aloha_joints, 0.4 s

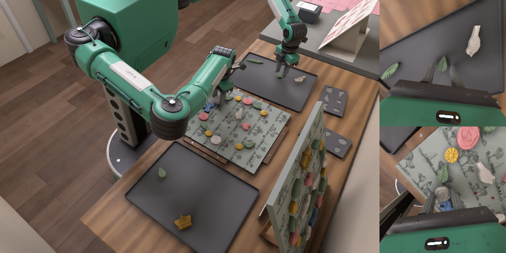R joints 86 11 -97 111 -97 85 -146, 425 58 39, 0 0 -100, 92 -40 0, 39. L joints 98 61 -112 101 91 -74 98, 573 382 31, 0 0 -100, 86 -52 0, 38. Torso joints 609. Base. Camera 779 -651 810, -37 52 -77, 82 58 0
[1.711, 1.062, -1.957, 1.763, 1.587, -1.297, 1.714, 0.34, 1.496, 0.196, -1.688, 1.935, -1.694, 1.478, -2.556, 0.36, 0.609, 0.000, 0.000, 0.000]

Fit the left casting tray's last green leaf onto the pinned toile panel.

[1.686, 1.057, -1.960, 1.755, 1.575, -1.276, 1.706, 0.00, 1.481, 0.196, -1.703, 1.932, -1.714, 1.466, -2.553, 0.26, 0.609, 0.000, 0.000, 0.000]
